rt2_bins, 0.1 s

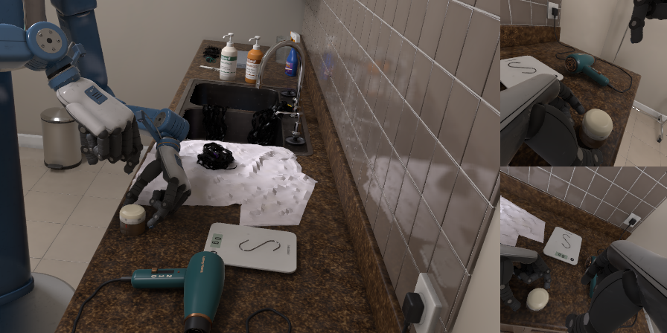R 619 74 221, -8 10 -99, 87 49 -3, 43, tips 22 20 177, 22 106 178, 9 62 104, -14 57 93, -30 56 84. L 583 174 38, 6 -73 -68, -100 -7 -1, 52, tips 22 -16 177, 22 -117 178, 9 -62 105, -14 -57 94, -31 -55 84. Camera 1529 -447 721, -62 66 -43, 69 72 10

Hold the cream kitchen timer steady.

0 124 135 113 130 129 138 165 128 129 128 128 128 128 128 128 128 128 128 128 128 128 128 128 125 126 128 128 128 157 128 128 128 128 128 128 128 128 128 128 128 128 128 128 128
